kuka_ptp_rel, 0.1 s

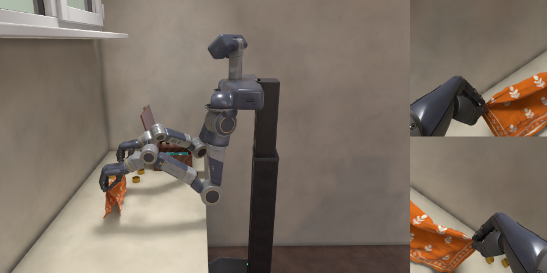R joints -3 32 -42 91 -16 -68 41, 577 32 969, 38 5 -92, 91 12 39, 0, tips 15 36 125, 22 49 125, 5 51 127, -13 47 121, -28 49 110. L joints 33 13 -19 111 9 -63 -4, 540 299 968, 38 5 -92, -91 -13 -38, 0, tips 16 -35 123, 21 -48 125, 4 -44 124, -12 -47 122, -28 -49 109. Torso joints 614. Base. Camera 14 1421 1542, 10 -95 -29, -99 -11 0

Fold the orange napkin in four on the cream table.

R: PTP_REL {A1 0.27, A2 -1.79, A3 -0.43, A4 1.52, A5 -0.85, A6 -0.65, A7 -0.23}
L: PTP_REL {A1 0.54, A2 -2.68, A3 0.27, A4 1.23, A5 0.26, A6 1.15, A7 -1.40}
